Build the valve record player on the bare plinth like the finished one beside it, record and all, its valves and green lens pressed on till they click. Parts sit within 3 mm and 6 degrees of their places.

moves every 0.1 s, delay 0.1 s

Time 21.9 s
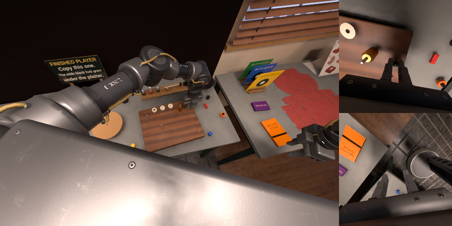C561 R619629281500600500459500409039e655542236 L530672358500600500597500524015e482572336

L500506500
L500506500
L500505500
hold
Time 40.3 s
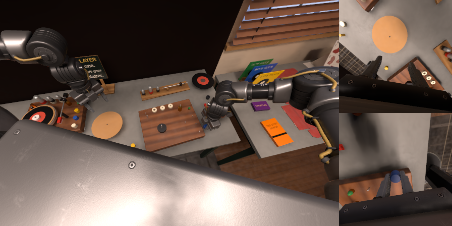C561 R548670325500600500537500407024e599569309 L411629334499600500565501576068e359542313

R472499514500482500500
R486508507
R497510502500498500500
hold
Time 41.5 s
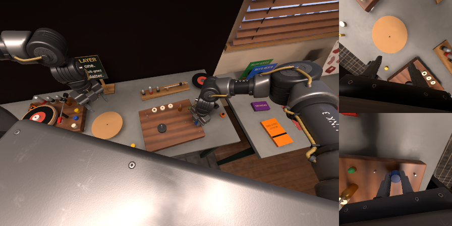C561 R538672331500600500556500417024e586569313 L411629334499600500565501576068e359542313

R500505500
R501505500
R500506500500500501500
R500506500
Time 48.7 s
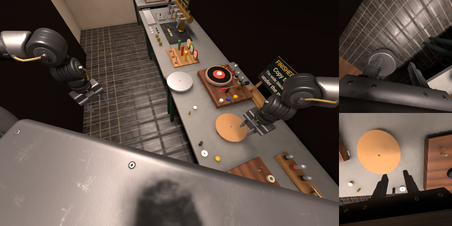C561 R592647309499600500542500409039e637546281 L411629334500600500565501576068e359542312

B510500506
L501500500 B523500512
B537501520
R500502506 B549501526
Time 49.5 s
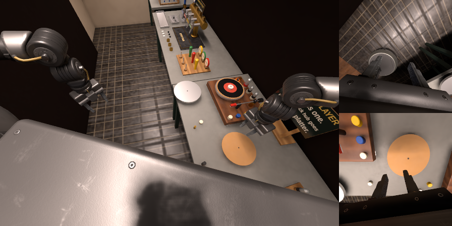C561 R592647308499600500541500409039e637546280 L411629334499600499565501576068e359542312

B560502532
B554502530
B545501524
B533501517
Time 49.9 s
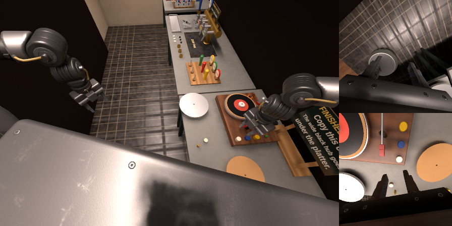C561 R592647308499600500541500409039e636546280 L411629334499600499565501576068e359542311

R500499496 L500499497 B519500509
hold
L500498496
hold
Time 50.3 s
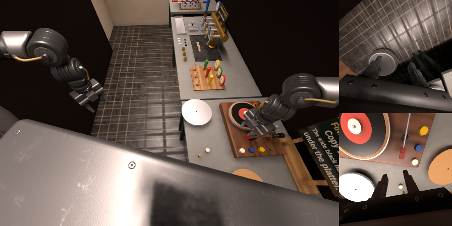C561 R592647308499600500541500409039e637546280 L411630334499600499565501576068e359542311

hold
hold
hold
hold
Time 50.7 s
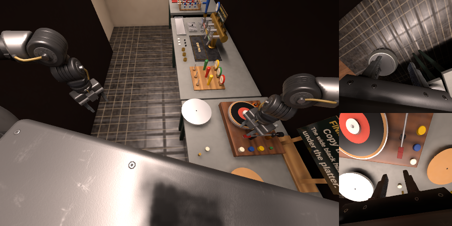C561 R592647308499600500541500409039e637546281 L411629334499600500565501576068e359542313

hold
hold
hold
hold
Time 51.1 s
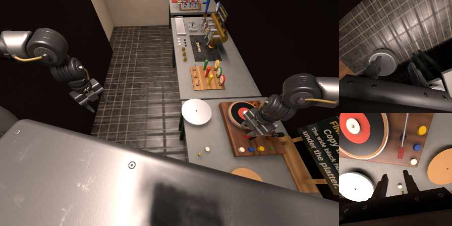C560 R592647309499600500541501409039e637546281 L411629334499600500565501576068e359542313

R495505508500504501540 L511504503500499500540
R489510517499508501540 L523509506499497499540
R481517530499514502540 L540515510499495499540
R476522541499519503540 L552520515499494499535
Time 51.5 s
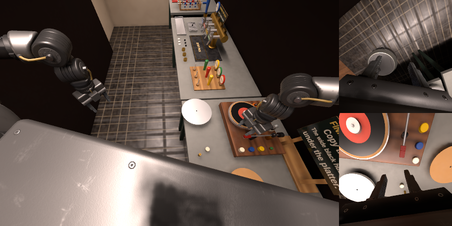C560 R591649311498600500536500407052e636548283 L415631335500600499564501577075e362542317

R471527548499523504540 L562524518499493498500
R469530552499524504529 L567526518499492498500e561510548
R466530553500525505500 L568526517499492498500
R466529552501525504500 L568525517499492498500
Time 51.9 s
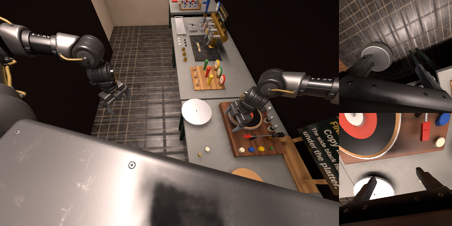C561 R580658328494600499509499400109e624557295 L437639341502600498556501583110e381545334

R470528547501524504500 L568525517499492497500
R475527541501520503500 L569526518500492497500
R485524526501512502500e474519511 L568526518500492497500e563521518
R493520513502505501500 L569526518500492498500e563521513
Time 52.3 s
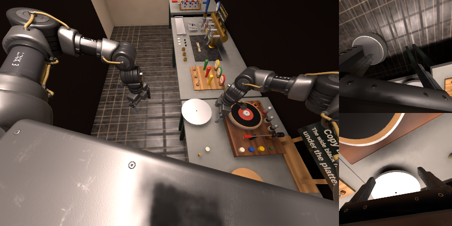C561 R568669346489599501478499402110e609568304 L463649348504600496547501588110e406552347

R499512502 L569525518500492498500e566521509
L569526518500492498500
L568525519500492497500
L567525519500492497500
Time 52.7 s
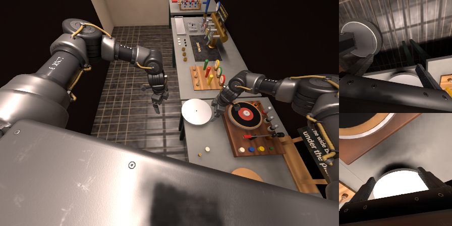C561 R566675349488599503474500403110e604572305 L489659355507600496538501593110e431561351

R500500501 L562525518500492498500
L553524515500493498500
L534522510
L516520506501498499500
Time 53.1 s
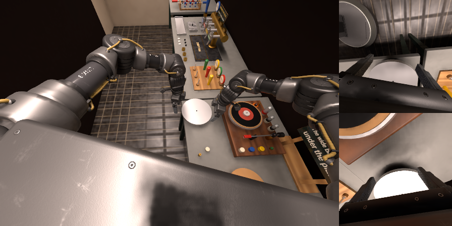C561 R567674350488599504474500403110e605572305 L514669361510599496528501596110e456570347

L503513503
L499506502
hold
hold
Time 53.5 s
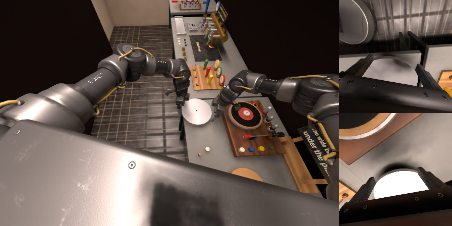C561 R567674350488599504474500403110e605572305 L518675362511599496526501597110e462575344

hold
R500505499 L500505499
R499511498 L500510499
R499516498 L500515498
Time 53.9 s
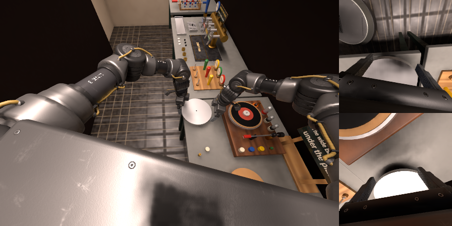C561 R566675350488599504474500403110e604572305 L518675362511599497526500597110e461575344

R500516499 L501516499
R501515500 L500515500
R499512500 L500512500
R496507501 L503506499
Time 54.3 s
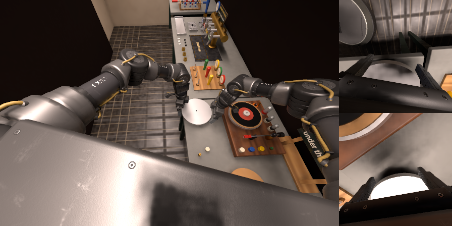C561 R566681349488599503474500403110e603576305 L518681362511599496526501597110e463579342

R492502502 L507502498
R491500502 L509500498e511498496
R492500502 L509500497
R492500502 L508500498
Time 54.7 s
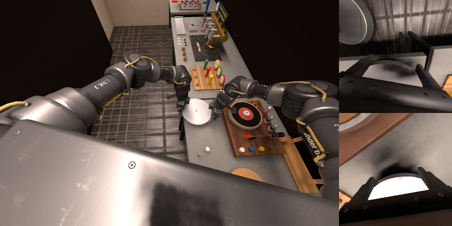C561 R565683350488599503474500403110e600578305 L520683361511599497526500597110e466580341

R490500503 L510500497
R489500503
hold
hold
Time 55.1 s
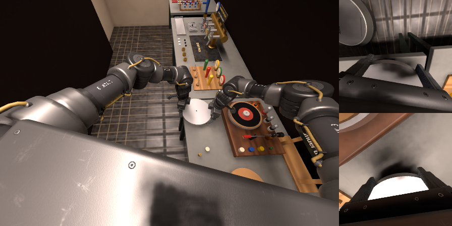C560 R565683350490599503474500403110e599578306 L520683362509600497526500597110e468580340

R489491503 L510491497
R489482501 L510482495
R488470493 L509471487
R486464481 L507465475
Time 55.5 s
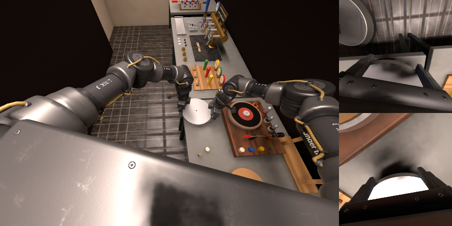C561 R564681349491600503474500403110e599577306 L520681361508600497526501597110e467579340

R484462470e527476492 L505462464
R483464466 L504463459
R483465464 L504464457e483482509
R484465464 L505465458e488482507
